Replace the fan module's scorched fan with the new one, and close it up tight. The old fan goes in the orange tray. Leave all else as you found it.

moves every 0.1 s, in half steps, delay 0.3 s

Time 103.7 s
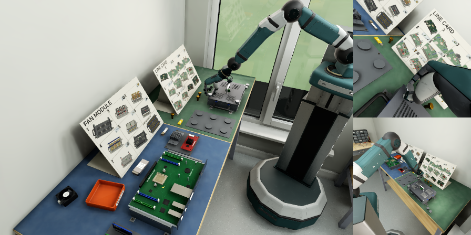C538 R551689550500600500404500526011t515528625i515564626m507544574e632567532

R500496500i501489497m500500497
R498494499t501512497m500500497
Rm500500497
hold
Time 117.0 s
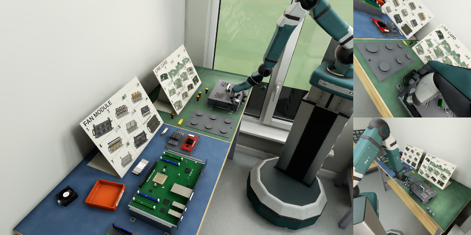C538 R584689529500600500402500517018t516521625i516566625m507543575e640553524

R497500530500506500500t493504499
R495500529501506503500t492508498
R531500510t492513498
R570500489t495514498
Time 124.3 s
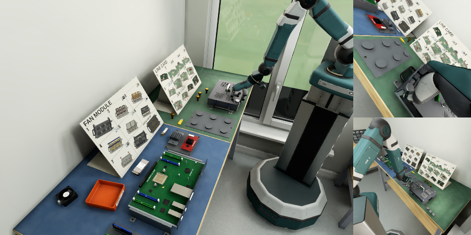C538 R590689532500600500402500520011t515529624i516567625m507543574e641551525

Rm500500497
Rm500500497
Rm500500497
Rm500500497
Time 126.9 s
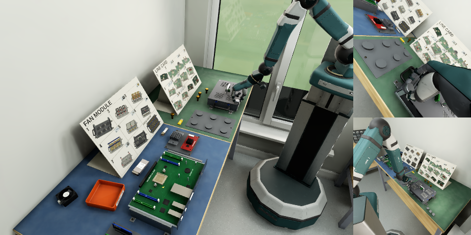C538 R590689532500600500402500520003t505533625i527559624m507544575e642551525

Rt497498500i502504500
Rt504494500i496507500
Rt512492500i488508500
Rt516493500i485507500
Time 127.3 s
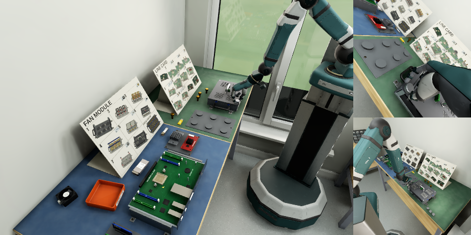C538 R589689532500600500402500520004t499533624i532561624m507544575e641551525

Rt513497500i488502500
Rt507504499i494495499
Rt503512498i500488498
Rt501515497i502486497
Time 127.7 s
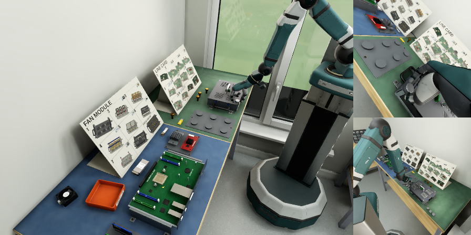C538 R589689532500600500402500520016t514526624i517569625m507544575e641551525

Rt498513497i502488497
Rt497512497
Rt496513497i503488497
Rt496514497i504488497
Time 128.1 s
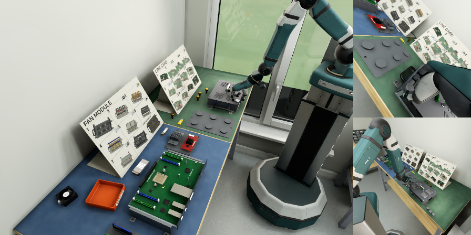C538 R590689532500600500402500520009t516530624i516564624m507544575e641551525

Rt496515497i505487497
Rt497516497i504487497
Rt498517497i503486496
hold
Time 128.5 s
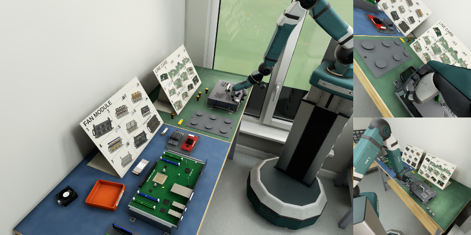C538 R590689532500600500402500520008t511530625i520563625m507544575e641551525

Rt501517497i499487496
Rt496503499i504500500
Rt494500499i505502500
Ri504504500
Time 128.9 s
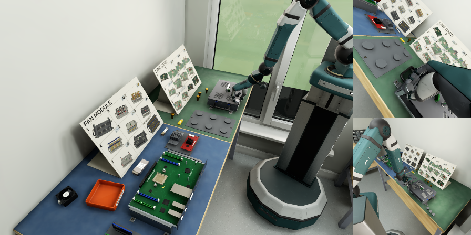C538 R590689532500600500402500520003t504534625i527558624m507544575e642551525

Rt501496500i499506500
Rt509493500i492508500
Rt515492500i486508500
Rt514494500i486505500
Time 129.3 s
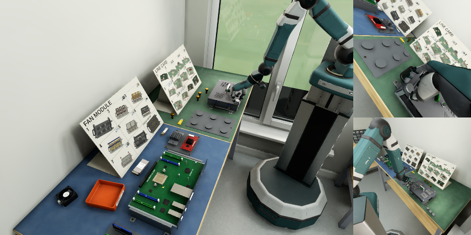C538 R589689532500600500402500520005t499533624i531562624m507544575e641551525

Rt509501500i491498500
Rt504509499i497490499
Rt502515497i501485497
Rt498513497i502487497
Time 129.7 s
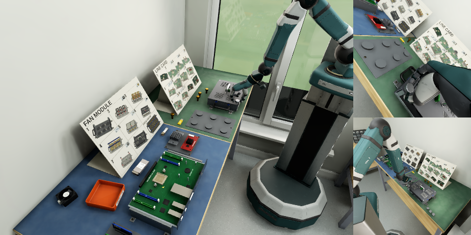C538 R589689532500600500402500520016t515526624i515569625m507544575e641551525

hold
Rt497513497i503488497
Ri504488497
Rt496514497i505488496
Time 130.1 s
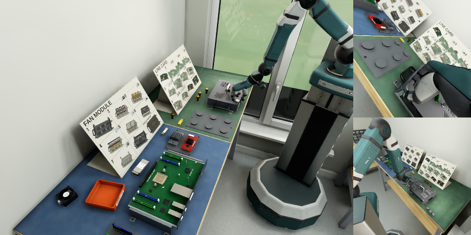C538 R590689532500600500402500520010t515529624i515564625m507544575e641551525

Rt497515497i505487496
Rt497516497i504486496
Rt499517497
Ri500487496
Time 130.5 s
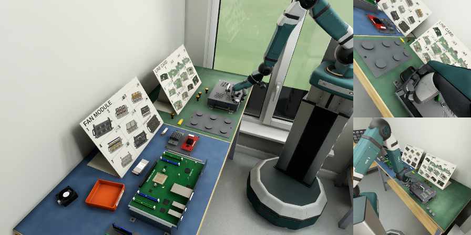C538 R590689532500600500402500520008t510530625i521562625m507544575e641551525

Rt496504500i503499500
Rt495501500i505501500
Rt495499499i505503500
Rt499498499i502505500
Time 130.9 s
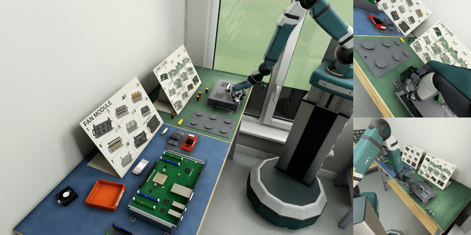C538 R590689532500600500402500520003t504534625i527559625m507544575e641551525

Rt506494500i495507500
Rt513492500i488507500
Rt515494500i485505500
Rt511499500i489501500
